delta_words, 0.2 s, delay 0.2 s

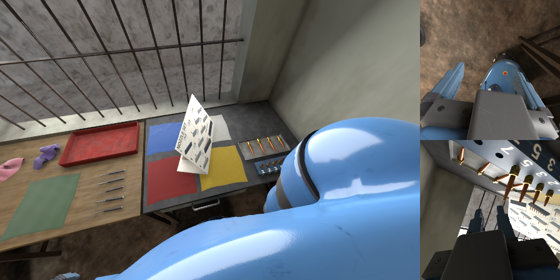R 466 682 379, -42 41 81, -65 49 -59, 27. L -562 778 -165, 0 100 0, 35 0 94, 94. Base. Head -25 54. Camera 1661, 0 81 58, 100 0 0

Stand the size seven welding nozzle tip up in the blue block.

R right 6 up 2 away 19 ccw 10 tipright 14 L right 0 B500500500
